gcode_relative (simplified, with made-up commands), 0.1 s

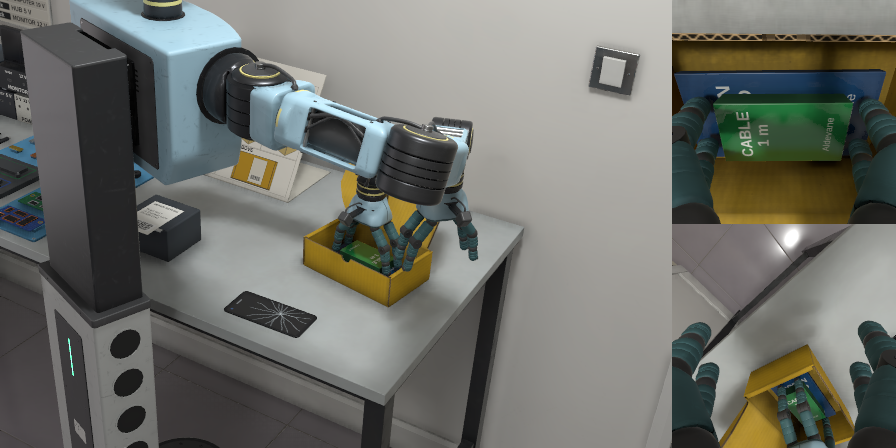R 379 -346 164, 0 0 -100, -94 34 0, 111, tips 19 -63 131, 19 64 132, -19 64 131, -19 -64 132. L 411 -135 45, 0 0 -100, -18 98 0, 112, tips 19 64 131, 19 -64 131, -19 -64 131, -19 64 132. Base. Camera -645 -1244 986, 57 65 -50, 77 -64 5

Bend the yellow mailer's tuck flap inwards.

T1 G91 G1 X0.0 Y0.0 Z0.0 A0.0 B0.0 C0.0 S111.6
T2 G91 G1 X0.0 Y0.0 Z0.0 A0.0 B0.0 C0.0 S111.7
